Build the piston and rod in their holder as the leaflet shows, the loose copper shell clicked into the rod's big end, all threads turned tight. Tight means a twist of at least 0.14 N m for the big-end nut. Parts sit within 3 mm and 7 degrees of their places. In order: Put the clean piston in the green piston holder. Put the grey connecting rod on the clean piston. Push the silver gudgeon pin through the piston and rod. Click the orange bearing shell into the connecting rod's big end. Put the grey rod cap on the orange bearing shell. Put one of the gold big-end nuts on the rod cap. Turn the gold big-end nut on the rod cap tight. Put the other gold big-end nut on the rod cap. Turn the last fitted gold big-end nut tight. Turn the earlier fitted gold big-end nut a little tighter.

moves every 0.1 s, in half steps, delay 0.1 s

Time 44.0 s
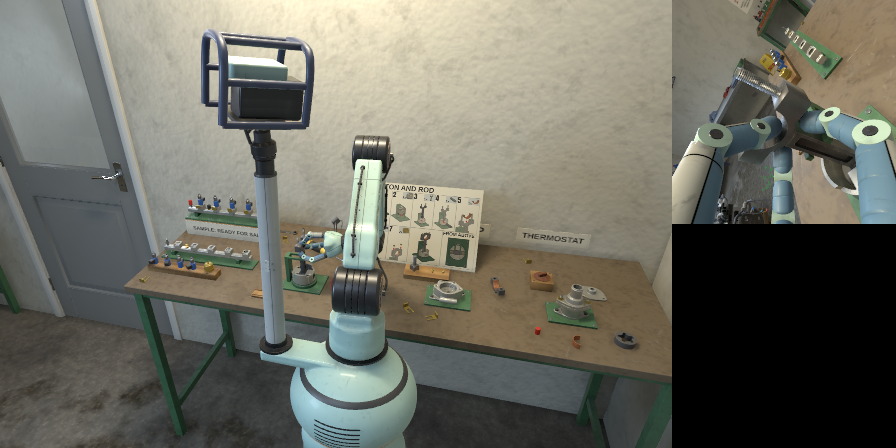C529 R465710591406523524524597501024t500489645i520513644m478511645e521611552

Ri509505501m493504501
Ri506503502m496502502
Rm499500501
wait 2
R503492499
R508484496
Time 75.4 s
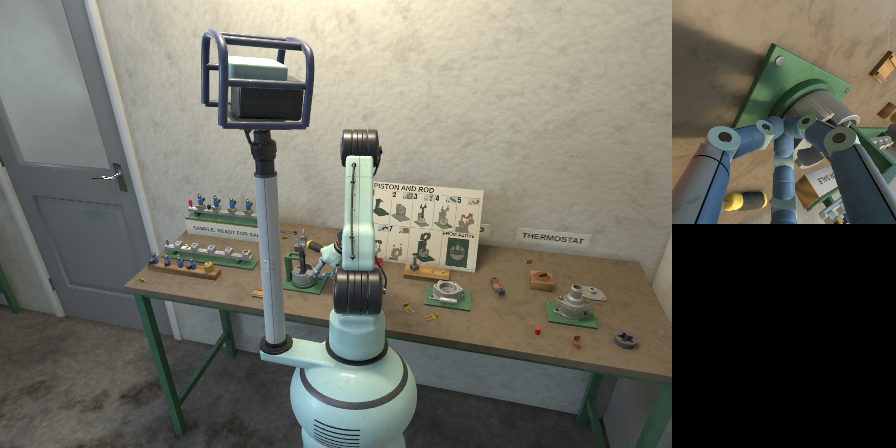C529 R477737588445582515421443522000t500492647i507503647m494503647e512604546

R536474489
R536466489m505498497
R524468493
R511480498
hold
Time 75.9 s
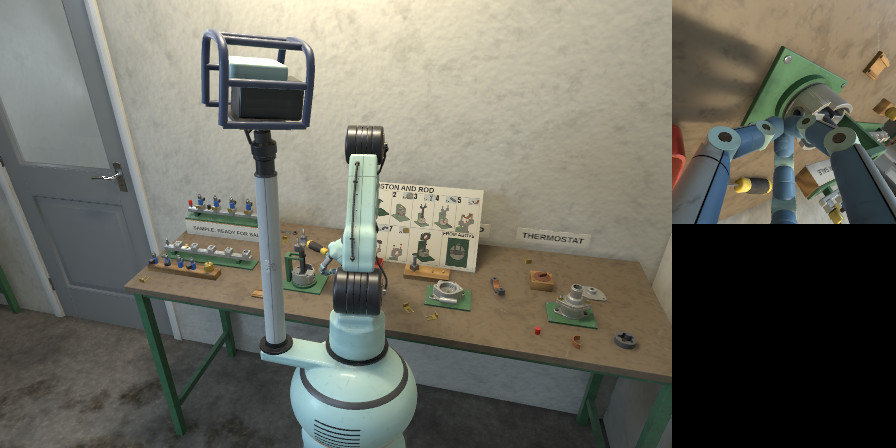C529 R484731586445582516421443522000t500492647i507503647m494504647e516600540

hold
hold
R512500502494510500500t500502499i497498498m503498498
R524500504489522502500t500495499i504502499m496502499
R540498508481534506500t500487500i511507500m488507500
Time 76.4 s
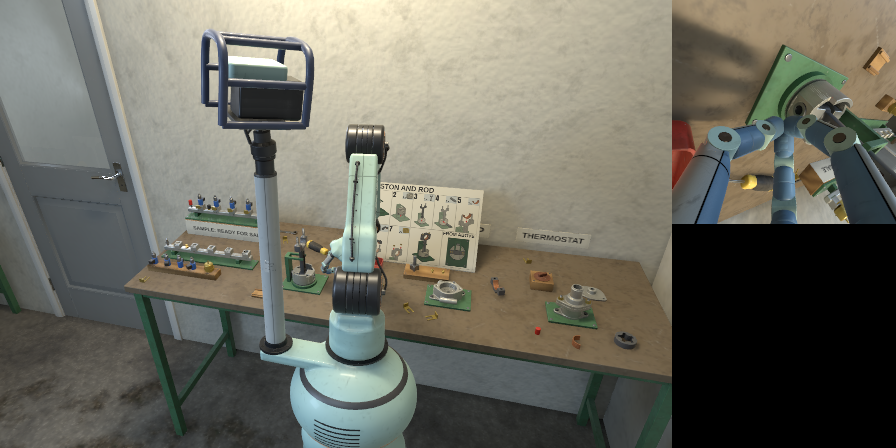C529 R486730587445582516422443528000t500492647i507503647m493504647e516599539

R554498510471542509500t500485500i513508500m486508500
R569498516461542514500
R578498519455536520500t500496500i505503500m495503500
R572500517454522518500
R557500514457510513500
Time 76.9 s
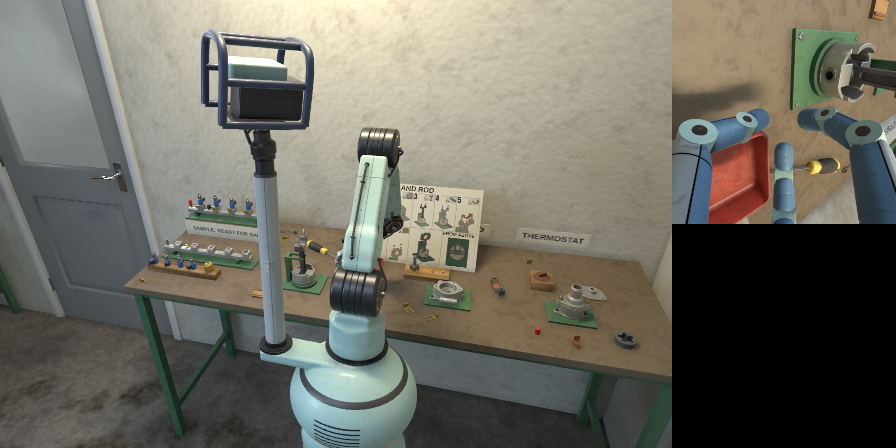C529 R503729590440579509446451569030t500477646i520511646m480511647e525602542

R537500509468504508500
R521500505480502503500
R509500503490500499500
hold
R500500500500500500500
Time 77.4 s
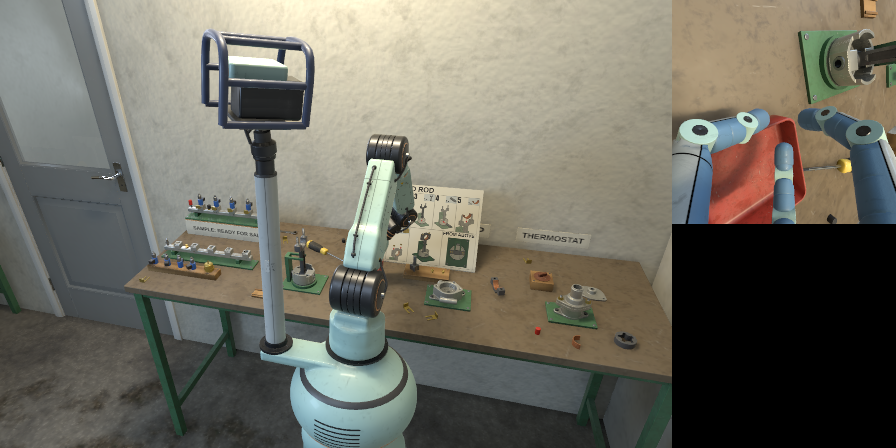C529 R511729591436577493450466580030t500477647i520511646m480511647e531609548

hold
R500504500
R499520497
R499538496
R498540493502500501500
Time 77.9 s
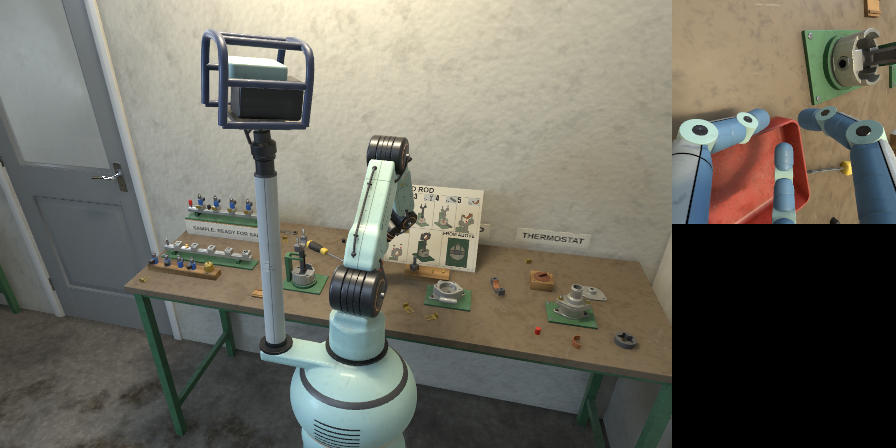C529 R511732591436577493450465580030t500477647i520511646m480511647e532610549

R493532485
R483518475
R475504468
R469500462500502500500
R464500458
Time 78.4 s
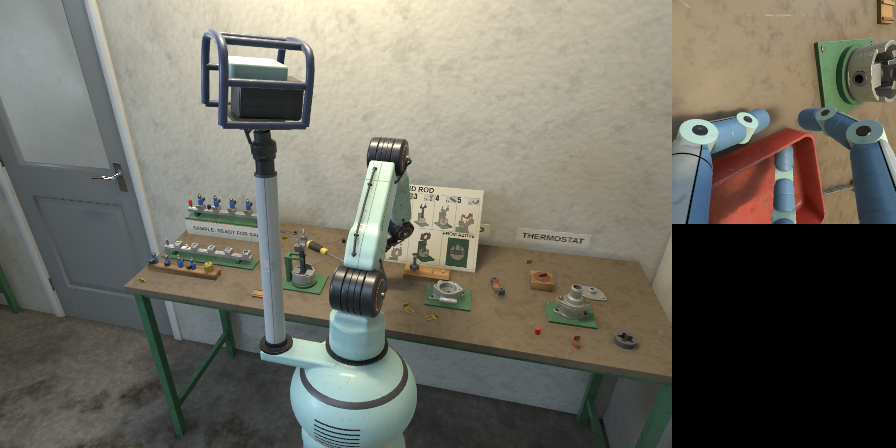C529 R506738585436576494451464579030t500477647i520511646m479512647e532612551

R460500456
R460500456
R466500463m501500500
R474496472
R487472489
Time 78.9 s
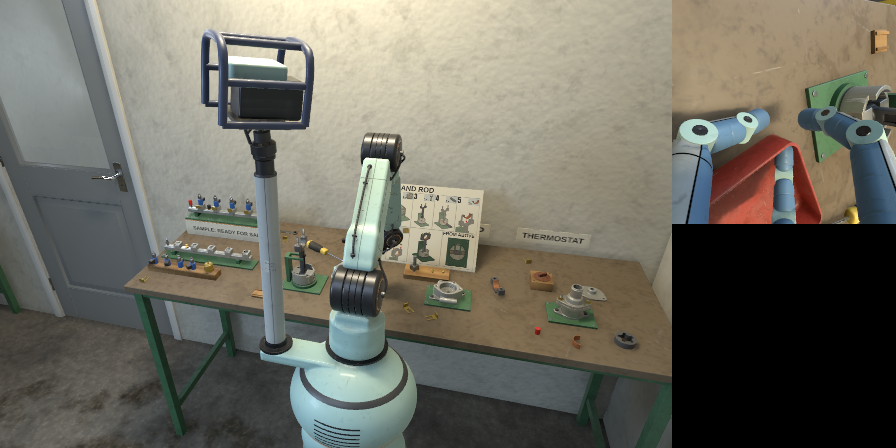C529 R496738574436576495451464580030t500477647i520511646m479512647e527608548

R499448504m502499500
R502446505m501500500
R501456503
R502474501
Rm499500500
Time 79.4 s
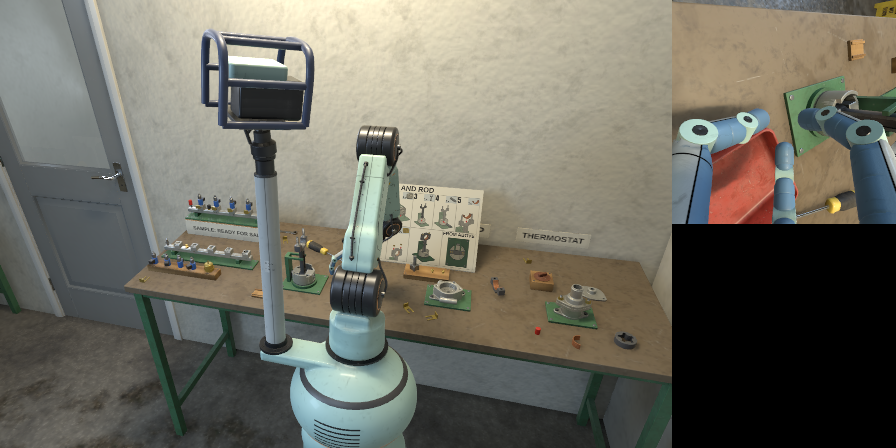C529 R496726574436576495451464580030t500477647i520511646m481512647e524600539

hold
hold
R522500493508486490500t500503499i497498499m504498498
R551498482514472477500t500510496i488493494m513492494
R578498470522456467500t500504499i495497498m505497498
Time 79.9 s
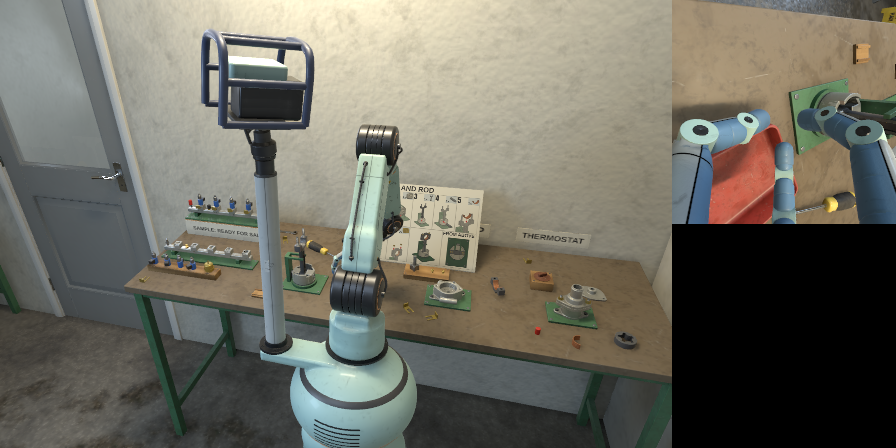C529 R500726573440580493443464574026t500479646i518510646m482510646e524599538

R598498462529444459500t500510496i487493494m512493494
R610498458530438457500t500499501i500501501m500500501
R614498457528436457500t500506498i493496497m507496497
R614500457523444459500t500493504i509505505m491505505
R613500457519456464500t500494503
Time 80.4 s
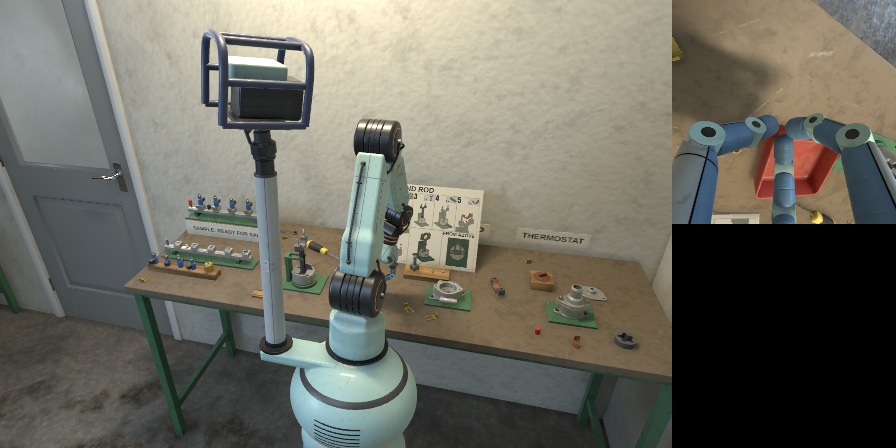C529 R529725562477597494406479525005t500487643i508505642m492504642e523591524

R615500456517468470500
R617500456513478475500
R617500456510490478500
R616500458509498480500
R617500456508506482500
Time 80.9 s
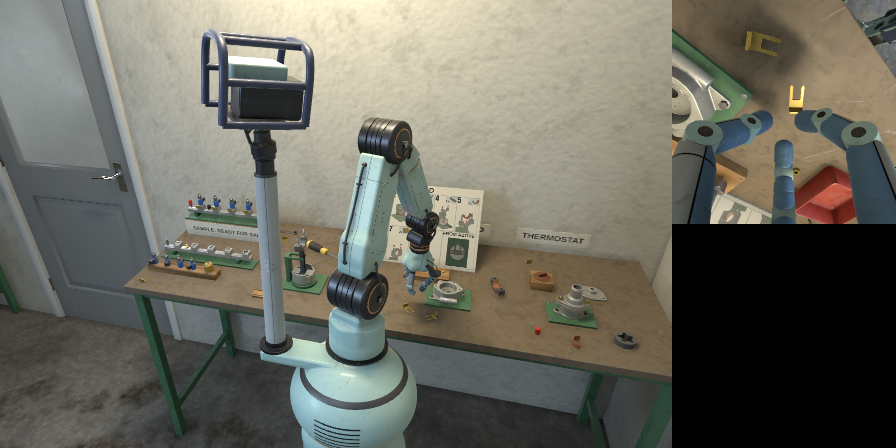C529 R561725551500600505400500503023t500480647i517510647m483510647e527589515

R619500457507512486500
R619500457505516487500
R617500456505520487500
R616500458504520489500
R616500458503518491500
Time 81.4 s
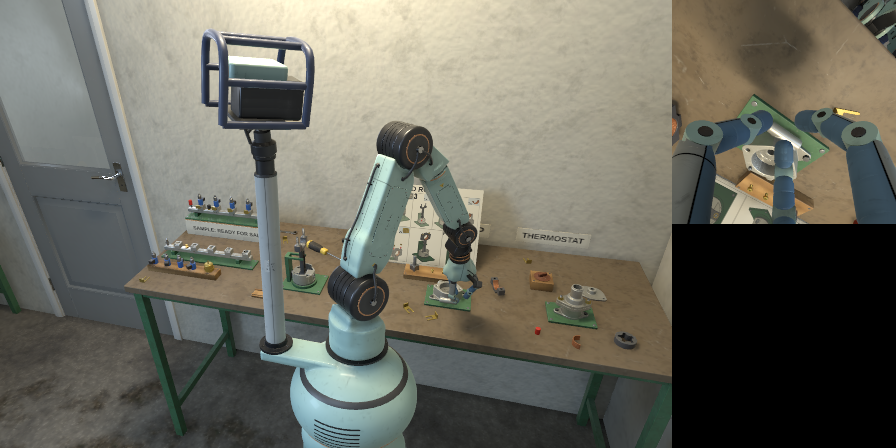C529 R593725539513599510402511516023t500480647i517510647m483510647e538591512

R619500457501516492500
R621500458500514494500
R618500459499510497500
R621498458497506501500
R618498459498502506500
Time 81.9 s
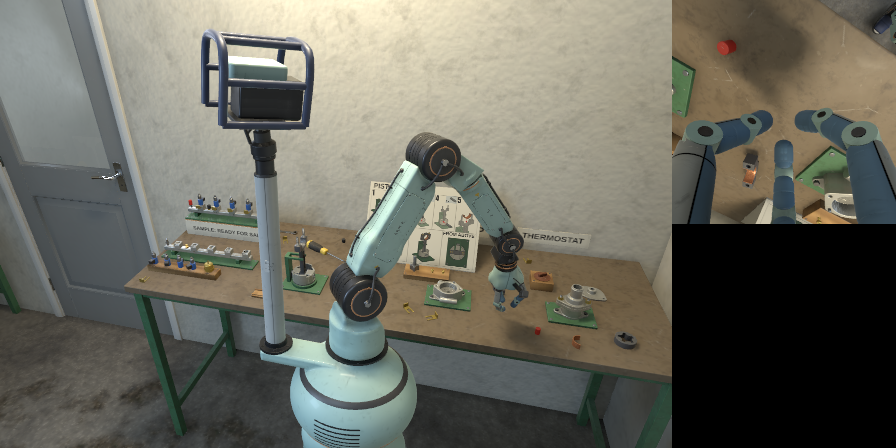C529 R625725527517598509405514528023t500480647i517510647m483510647e554597509

R618500459497500509500
R620500459494496511500
R620500459491494514500
R615504462489496513500
R602512468490498511500
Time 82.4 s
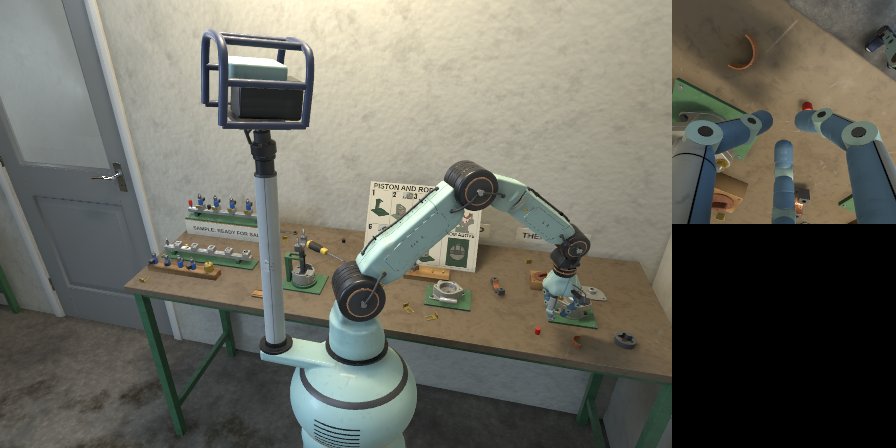C529 R657725515505600504403504525023t500480647i517510647m483510647e577614505

R564524480494498506500
R526532492
R506520500
hold
R499500502
